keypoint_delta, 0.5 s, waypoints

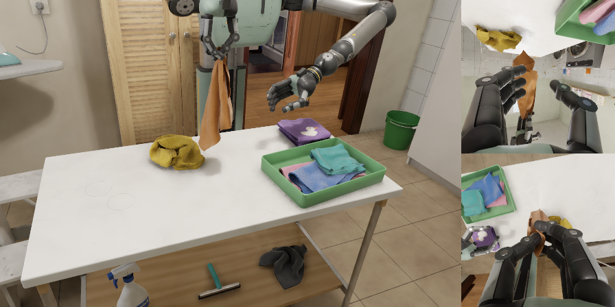R -20 210 844, 5 99 -13, -96 1 -29, 0, tips 0 -3 142, 23 3 144, 0 13 148, -23 3 144. L 164 394 962, -70 41 -58, 64 0 -77, 40, tips 0 29 145, 23 -28 146, 0 -28 147, -23 -29 146. Base. Camera 1374, 2 51 86, 100 -3 0

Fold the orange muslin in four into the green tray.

R498500501499501506503500497t500507497i500499500m500490496r500499499 L500500500497500504503500497t500500500i500500500m500501500r500500500 B500500500
